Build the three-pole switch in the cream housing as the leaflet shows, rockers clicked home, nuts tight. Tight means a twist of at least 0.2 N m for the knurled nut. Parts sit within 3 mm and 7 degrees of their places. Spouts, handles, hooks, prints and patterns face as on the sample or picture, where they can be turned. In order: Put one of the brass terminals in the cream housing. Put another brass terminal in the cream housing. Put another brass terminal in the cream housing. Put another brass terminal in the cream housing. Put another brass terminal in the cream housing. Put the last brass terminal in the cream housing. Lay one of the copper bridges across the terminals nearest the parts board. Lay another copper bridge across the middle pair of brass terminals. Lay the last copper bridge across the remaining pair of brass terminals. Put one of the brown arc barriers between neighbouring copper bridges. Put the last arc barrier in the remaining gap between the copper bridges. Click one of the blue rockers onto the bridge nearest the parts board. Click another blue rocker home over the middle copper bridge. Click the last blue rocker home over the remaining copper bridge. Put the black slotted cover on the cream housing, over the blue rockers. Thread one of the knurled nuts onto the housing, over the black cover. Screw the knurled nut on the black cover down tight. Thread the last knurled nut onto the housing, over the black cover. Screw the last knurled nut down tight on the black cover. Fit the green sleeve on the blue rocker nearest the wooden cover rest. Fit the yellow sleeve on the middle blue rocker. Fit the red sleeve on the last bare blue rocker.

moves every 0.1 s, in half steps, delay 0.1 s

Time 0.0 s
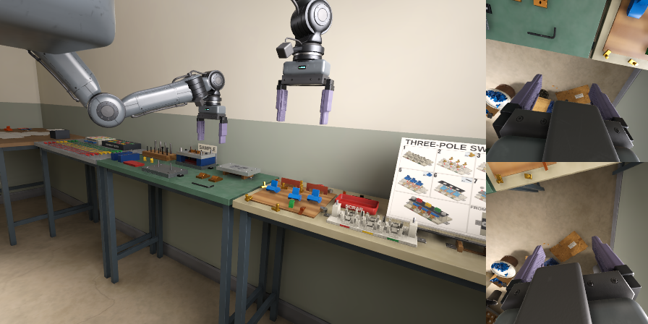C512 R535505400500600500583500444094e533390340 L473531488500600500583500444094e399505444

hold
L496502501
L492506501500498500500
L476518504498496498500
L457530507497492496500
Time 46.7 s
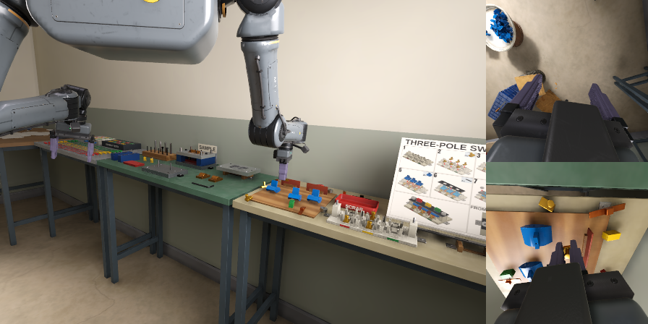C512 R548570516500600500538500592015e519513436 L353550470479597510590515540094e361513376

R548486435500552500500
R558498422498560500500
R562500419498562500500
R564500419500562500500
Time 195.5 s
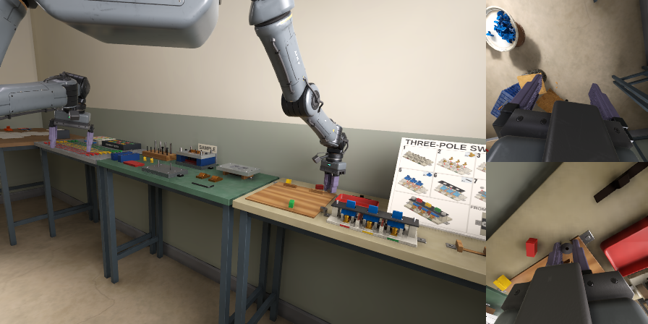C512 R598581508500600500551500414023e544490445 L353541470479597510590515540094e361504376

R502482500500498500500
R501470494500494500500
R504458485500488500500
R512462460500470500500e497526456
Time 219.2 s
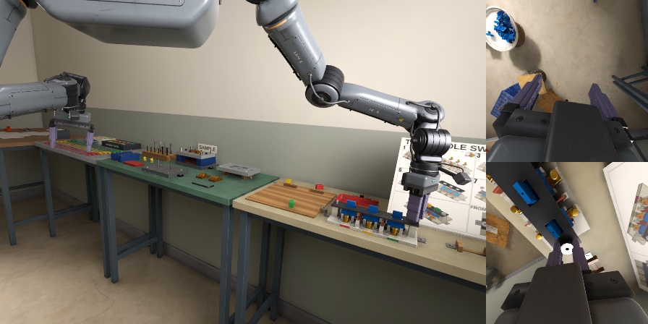C512 R626569417500600501587499549023e560480442 L353541470479597510590515540094e361504376

R500500500500538500500
hold
R500500500500502500500
hold
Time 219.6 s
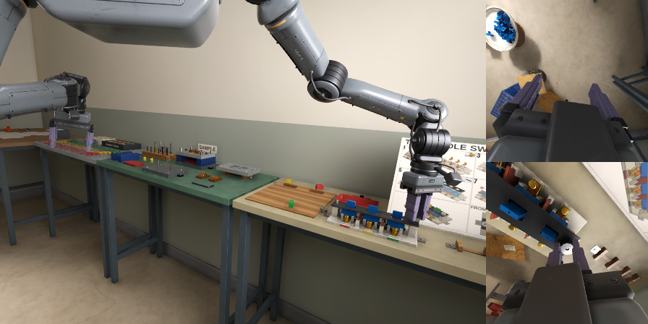C512 R626569417500600501596500527023e562476444 L353541470479597510590515540094e361504376

hold
R500500500500500500510
R500500500500500500506
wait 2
R500500500500494500500
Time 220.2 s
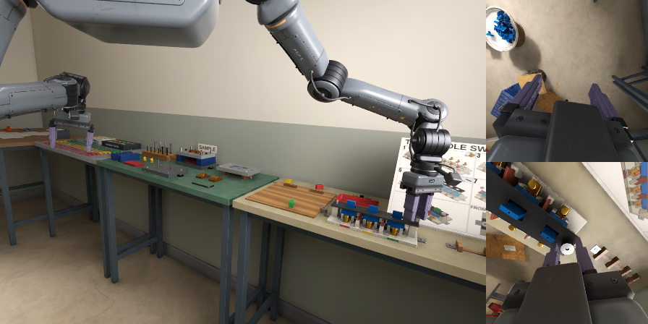C512 R626569417500600501596499527033e562476444 L353541470479597510590515540094e361504376

R500500500500472500500
R500500500500446500500
R500500500500422500500
R500500500500408500500
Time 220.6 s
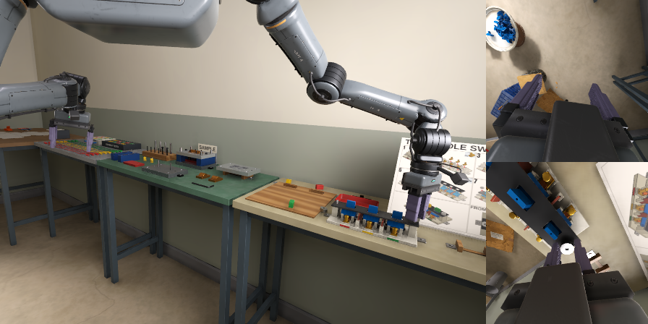C512 R626569417500600501584500554029e561478443 L353541470479597510590515540094e361504376

R500500500500404500500
R500500500502402500500
R500500500502400498500e480532479
R500500500500400498500
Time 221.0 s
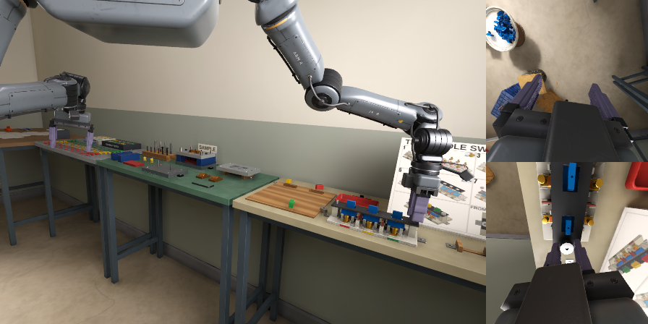C512 R626569417500600501524499597029e558483439 L353541470479597510590515540094e361504376

R498502500500402500500
R500500500500402500500
R502500500500402498500
R500502500502402498500e479528469
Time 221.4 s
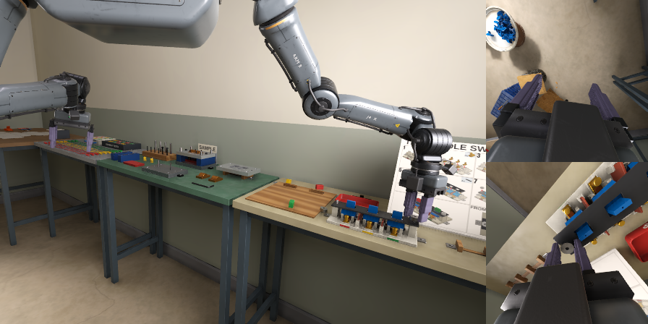C512 R626569417500600500450500587029e555489434 L353541470479597510590515540094e361504376

R500500500502402500500
R500500500500402500500
R502500500500402498500
R500500500500402498500
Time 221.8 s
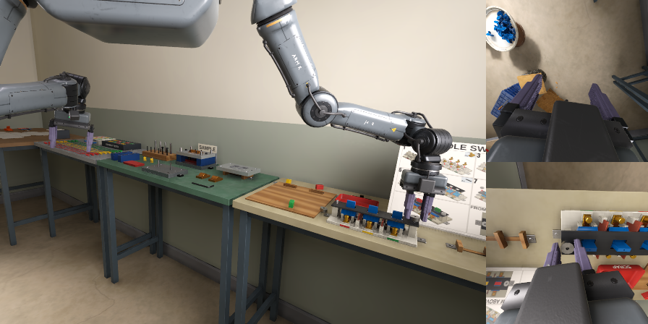C512 R626569417500600501404500528029e551494427 L353541470479597510590515540094e361504376

R498500500502402500500
R500500500502402500500
R502500500500402498500
R500502500500402498500
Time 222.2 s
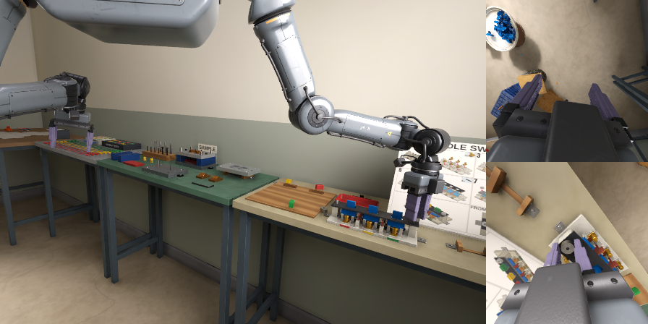C512 R626569417500600501412500453029e545500419 L353541470479597510590515540094e361504376

R498500500500402498500
R500500500502402500500
R500500500502402500500
R502498500500406498500
